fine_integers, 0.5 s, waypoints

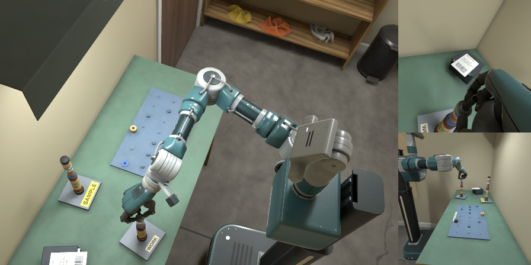R 487 128 219, -14 19 -97, 82 57 -1, 12, tips 17 28 106, 18 65 108, 7 45 63, -10 42 56, -22 42 51. Camera 335 460 1332, 3 -52 -85, -97 -22 10
48656,12830,21902,-13528,-25895,-1546,1194,1716,2819,10611,1799,6540,10792,671,4487,6295,-1005,4206,5597,-2201,4211,5057

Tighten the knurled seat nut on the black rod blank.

48804,12976,21904,-25042,-16486,-2938,0,1795,3425,10325,1900,5626,10387,671,4489,6286,-1053,4156,5660,-2165,4213,5042
